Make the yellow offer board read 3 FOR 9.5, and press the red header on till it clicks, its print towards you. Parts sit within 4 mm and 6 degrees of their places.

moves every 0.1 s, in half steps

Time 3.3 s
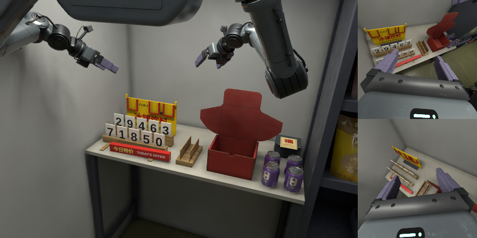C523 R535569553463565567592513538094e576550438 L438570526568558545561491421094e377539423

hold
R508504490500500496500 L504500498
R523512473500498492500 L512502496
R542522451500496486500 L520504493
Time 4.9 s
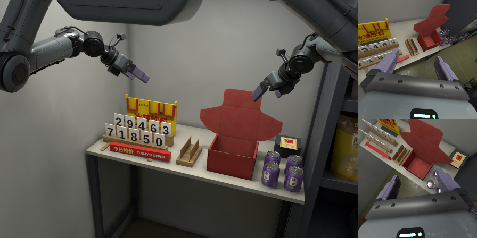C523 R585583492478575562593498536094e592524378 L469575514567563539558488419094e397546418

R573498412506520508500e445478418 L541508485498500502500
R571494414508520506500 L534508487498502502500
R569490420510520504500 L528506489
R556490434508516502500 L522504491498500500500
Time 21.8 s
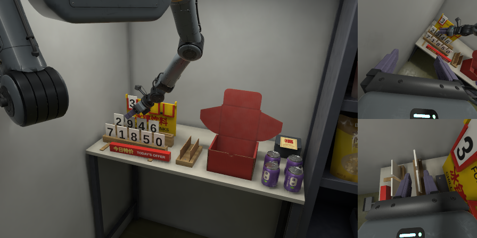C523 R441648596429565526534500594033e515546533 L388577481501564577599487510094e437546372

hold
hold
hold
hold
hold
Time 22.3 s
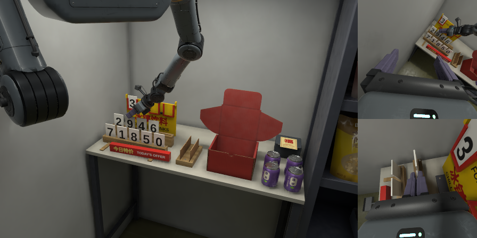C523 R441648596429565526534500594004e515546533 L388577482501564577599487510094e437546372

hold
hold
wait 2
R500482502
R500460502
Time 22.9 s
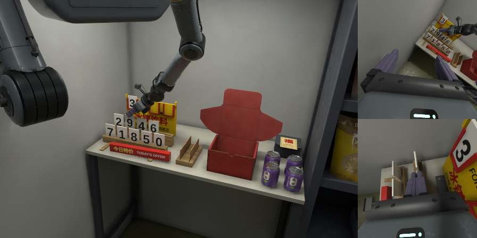C523 R441646596429565526534500594003e517545533 L388577481501564577599487510094e437546372

R502438504e554478498
R504424508500500500500e558472500
R511416518e558462508
R523412527e558454514
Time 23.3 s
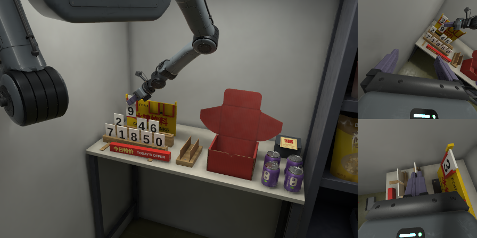C523 R443629599429566526535500594003e529539534 L388577481501564577599487510094e437546372

R545418523e562448512
R563426518e566442506
R578436515
R582444515
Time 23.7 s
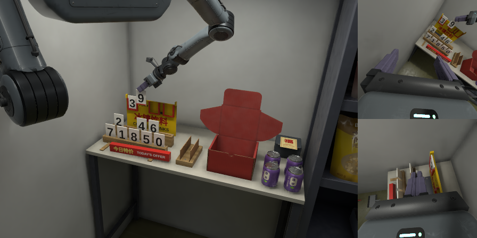C523 R457613604429566526535500594003e544526536 L388577481501564577599487510094e437546372

R577454519
R567466526
R549486536
R529504541
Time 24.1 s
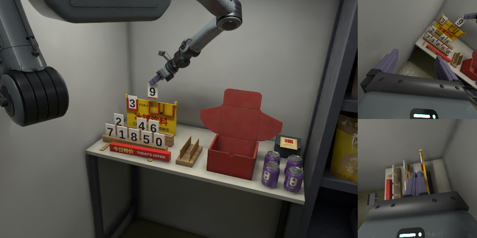C523 R470607610429565526534500594003e550516537 L388577482501564577599487510094e437546372

R513520530
R505526516
R504522504
R502510502
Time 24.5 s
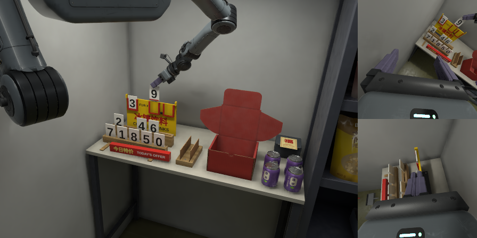C523 R472612613429565526534500594003e546520539 L388577481501564577599487510094e437546372

hold
hold
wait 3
R500502500
R498506500
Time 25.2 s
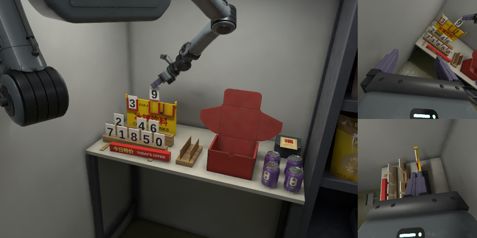C523 R472612613429565526534500594003e546520539 L388577482501564577599487510094e437546372

R498510500
R498510500
R500508500
R500508500
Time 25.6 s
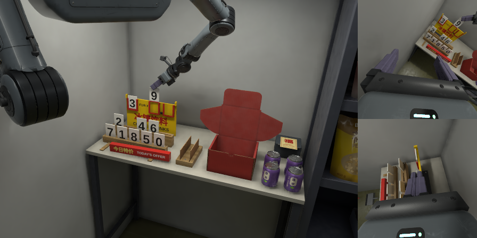C523 R471614613429565526535500594003e545522539 L388577482501564577599487510094e437546372

R500506500
R500504500
hold
hold
hold
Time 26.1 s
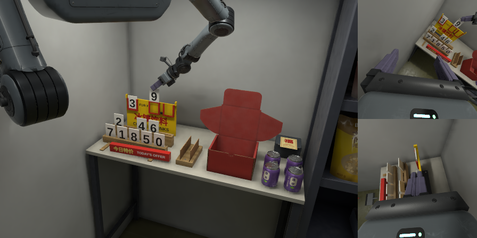C523 R471615613429565526534500594003e544522539 L388577481501564577599487510094e437546372

R500518500
R500538500
R498548498
R500548500
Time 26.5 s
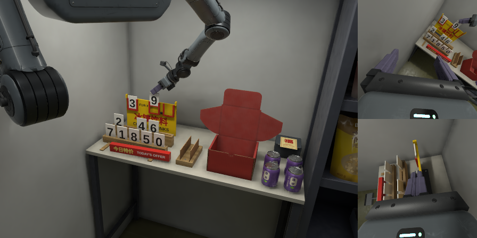C523 R471622613429565526534500594003e540527539 L388577481501564577599487510094e437546372

R500546500
R498538500500500500530
R498522500
hold
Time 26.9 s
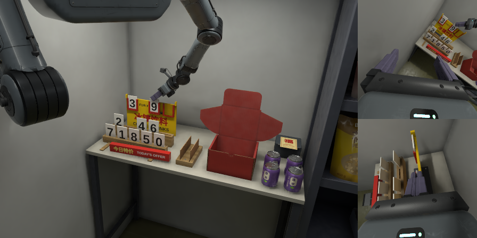C523 R472630613429565526534500594003e533531540 L388577481501564577599487510094e437546372

R500500500
R500500500
hold
hold
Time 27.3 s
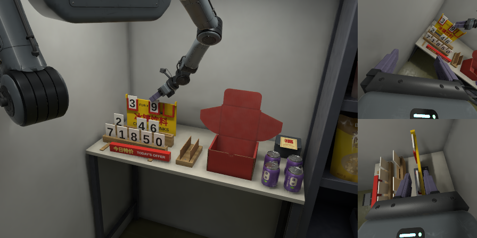C523 R471630613429565526534500594033e533531540 L388577481501564577599487510094e437546372

hold
hold
hold
R500480500
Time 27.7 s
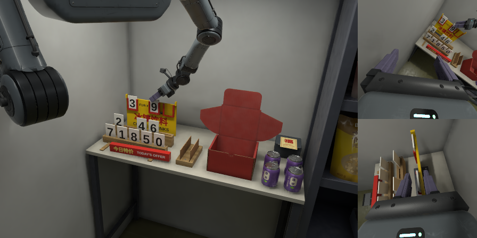C523 R471630613429565526534500594033e533531540 L388577482501564577599487510094e437546372

R498462496
R499466482
R495482462e539490475
R492504436498500498500
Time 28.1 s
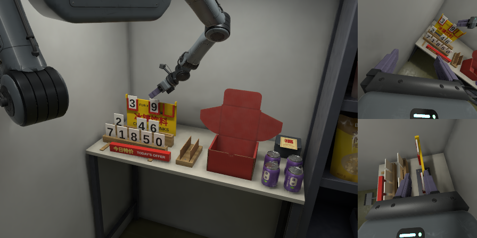C523 R471624609429565526534500594033e542527536 L388577482501564577599487510094e437546372

R489522416
R485532399
R483536393500500500500
R485542397500500498500
